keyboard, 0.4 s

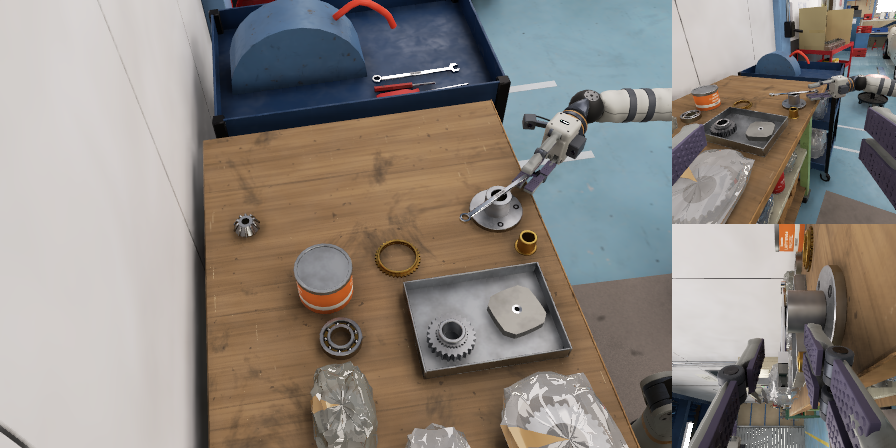R 311 936 816, -64 0 -77, 0 100 0, 33. L 484 759 310, -51 12 85, 86 4 51, 120. Camera 1840, -5 79 61, 100 6 0

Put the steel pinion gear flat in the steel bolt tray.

R> s1 x33
